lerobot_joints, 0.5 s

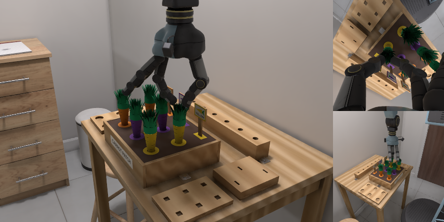R joints -49 61 -29 131 -71 -26 -39, 459 152 189, 0 0 -100, -79 61 0, 12, tips 0 -20 176, 30 124 157, 0 15 176, -30 125 157. Torso joints 814. Camera 217 -503 472, 28 87 -42, 95 -31 0
{"j1.pos": -48.9, "j2.pos": 60.7, "j3.pos": -28.8, "j4.pos": 131.5, "j5.pos": -71.1, "j6.pos": -26.2, "j7.pos": -39.1, "grip.pos": 8, "thumb_x.pos": 0.0, "thumb_y.pos": -19.9, "thumb_z.pos": 176.1, "index_x.pos": 30.3, "index_y.pos": 124.4, "index_z.pos": 157.1, "middle_x.pos": 0.0, "middle_y.pos": 15.3, "middle_z.pos": 176.5, "ring_x.pos": -30.3, "ring_y.pos": 124.6, "ring_z.pos": 156.9, "t1.pos": 813.8}

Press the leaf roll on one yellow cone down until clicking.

{"j1.pos": -48.9, "j2.pos": 60.8, "j3.pos": -28.7, "j4.pos": 131.2, "j5.pos": -72.7, "j6.pos": -26.0, "j7.pos": -37.6, "grip.pos": 6, "thumb_x.pos": 0.0, "thumb_y.pos": -15.2, "thumb_z.pos": 174.0, "index_x.pos": 30.3, "index_y.pos": 122.4, "index_z.pos": 159.1, "middle_x.pos": 0.0, "middle_y.pos": 13.2, "middle_z.pos": 175.9, "ring_x.pos": -30.3, "ring_y.pos": 122.6, "ring_z.pos": 158.8, "t1.pos": 813.6}
